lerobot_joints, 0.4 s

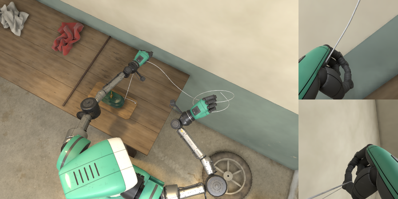R joints 113 56 -97 120 -16 -97 85, 576 -278 509, 80 -57 -18, 14 -11 98, 0, tips 17 40 106, 19 50 107, 6 45 63, -10 43 56, -22 42 51. L joints 72 20 -68 35 146 1 -79, 821 186 117, 65 -15 -75, -73 16 -67, 0, tips 17 -43 107, 20 -51 108, 7 -45 63, -10 -43 56, -22 -42 51. Torso joints 259. Base. Camera -7 -182 1776, 32 13 -94, 46 -89 3
{"right_j1.pos": 112.7, "right_j2.pos": 56.0, "right_j3.pos": -96.7, "right_j4.pos": 119.5, "right_j5.pos": -15.7, "right_j6.pos": -97.2, "right_j7.pos": 85.1, "right_grip.pos": 0, "right_thumb_x.pos": 17.4, "right_thumb_y.pos": 39.9, "right_thumb_z.pos": 106.2, "right_index_x.pos": 19.4, "right_index_y.pos": 49.9, "right_index_z.pos": 107.3, "right_middle_x.pos": 6.5, "right_middle_y.pos": 44.8, "right_middle_z.pos": 62.6, "right_ring_x.pos": -10.0, "right_ring_y.pos": 43.2, "right_ring_z.pos": 55.8, "right_little_x.pos": -21.8, "right_little_y.pos": 41.7, "right_little_z.pos": 50.9, "left_j1.pos": 71.8, "left_j2.pos": 19.6, "left_j3.pos": -68.0, "left_j4.pos": 35.0, "left_j5.pos": 145.6, "left_j6.pos": 0.8, "left_j7.pos": -79.3, "left_grip.pos": 0, "left_thumb_x.pos": 17.0, "left_thumb_y.pos": -42.6, "left_thumb_z.pos": 107.1, "left_index_x.pos": 19.5, "left_index_y.pos": -51.4, "left_index_z.pos": 108.2, "left_middle_x.pos": 6.5, "left_middle_y.pos": -44.8, "left_middle_z.pos": 62.8, "left_ring_x.pos": -9.8, "left_ring_y.pos": -42.6, "left_ring_z.pos": 55.7, "left_little_x.pos": -22.1, "left_little_y.pos": -41.8, "left_little_z.pos": 51.1, "t1.pos": 258.5, "forward.pos": 0.0, "left.pos": 0.0, "turn_left.pos": 0.0}

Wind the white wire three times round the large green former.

{"right_j1.pos": 112.7, "right_j2.pos": 56.0, "right_j3.pos": -96.7, "right_j4.pos": 119.5, "right_j5.pos": -15.6, "right_j6.pos": -97.2, "right_j7.pos": 85.1, "right_grip.pos": 0, "right_thumb_x.pos": 18.4, "right_thumb_y.pos": 47.5, "right_thumb_z.pos": 102.5, "right_index_x.pos": 21.0, "right_index_y.pos": 43.9, "right_index_z.pos": 103.6, "right_middle_x.pos": 6.4, "right_middle_y.pos": 44.1, "right_middle_z.pos": 63.2, "right_ring_x.pos": -9.9, "right_ring_y.pos": 42.7, "right_ring_z.pos": 55.8, "right_little_x.pos": -21.4, "right_little_y.pos": 41.4, "right_little_z.pos": 51.2, "left_j1.pos": 71.8, "left_j2.pos": 19.6, "left_j3.pos": -67.9, "left_j4.pos": 34.9, "left_j5.pos": 145.5, "left_j6.pos": 0.7, "left_j7.pos": -79.3, "left_grip.pos": 0, "left_thumb_x.pos": 20.1, "left_thumb_y.pos": -59.2, "left_thumb_z.pos": 95.3, "left_index_x.pos": 22.3, "left_index_y.pos": -35.9, "left_index_z.pos": 96.6, "left_middle_x.pos": 6.5, "left_middle_y.pos": -44.5, "left_middle_z.pos": 63.1, "left_ring_x.pos": -9.9, "left_ring_y.pos": -42.4, "left_ring_z.pos": 55.7, "left_little_x.pos": -21.8, "left_little_y.pos": -41.8, "left_little_z.pos": 51.1, "t1.pos": 258.5, "forward.pos": 0.1, "left.pos": 0.0, "turn_left.pos": 0.0}
